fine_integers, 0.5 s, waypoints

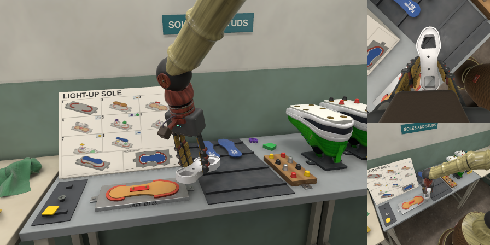R 559 30 879, 13 -25 -96, -88 -48 0, 49. Base. Camera 4 331 1202, 86 -42 -30, -45 -89 -4
55946,3031,87877,25511,-15134,3721,4926,0,0,0

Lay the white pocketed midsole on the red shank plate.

59829,14898,87313,19429,-21100,3205,4351,-3,-2,1
